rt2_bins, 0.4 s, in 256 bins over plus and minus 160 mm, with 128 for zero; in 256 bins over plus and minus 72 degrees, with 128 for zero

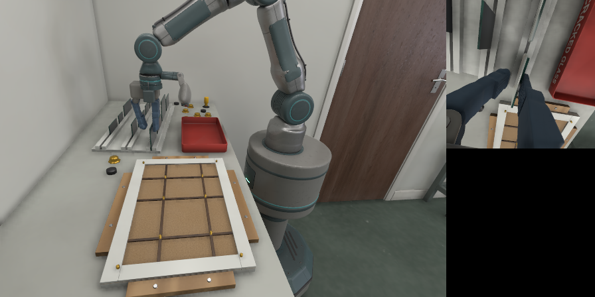R 542 61 77, 0 0 -100, -100 7 0, 21. Base. Camera 440 808 405, -17 -86 -48, -99 15 8

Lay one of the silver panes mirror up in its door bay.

0 128 128 125 128 128 128 254 128 128 128
